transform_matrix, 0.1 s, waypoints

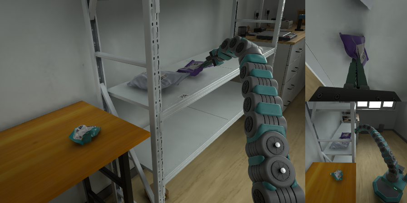R 96 -819 870, 36 -75 -55, 24 -50 83, 1. Camera 418 423 1244, -2 -91 -42, -100 4 -5
matrix: 0.902 0.240 0.359 0.096 0.432 -0.499 -0.751 -0.819 -0.001 0.833 -0.554 0.870; gripper: 0.001

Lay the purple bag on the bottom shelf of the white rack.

matrix: 0.902 0.250 0.352 0.086 0.432 -0.521 -0.736 -0.802 -0.001 0.816 -0.578 0.892; gripper: 0.003
